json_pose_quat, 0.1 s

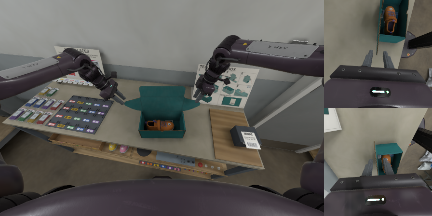R 554 -197 1096, -5 24 -97, -100 -1 5, 30. L 558 231 1075, -3 -49 -87, -100 -1 3, 30. Base. Head 0 52. Camera 133 0 1550, 61 0 -79, 0 -100 0
{"right": {"position": [0.554, -0.197, 1.096], "rotation": [0.068, -0.705, 0.699, 0.103], "gripper": 0.030}, "left": {"position": [0.558, 0.231, 1.075], "rotation": [0.189, 0.689, -0.679, 0.166], "gripper": 0.030}, "base": [0.000, 0.000, 0.000], "head": [-0.001, 0.908]}

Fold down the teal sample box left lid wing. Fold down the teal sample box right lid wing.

{"right": {"position": [0.563, -0.194, 1.095], "rotation": [0.068, -0.705, 0.699, 0.102]}, "left": {"position": [0.557, 0.231, 1.072], "rotation": [0.193, 0.689, -0.678, 0.165]}}
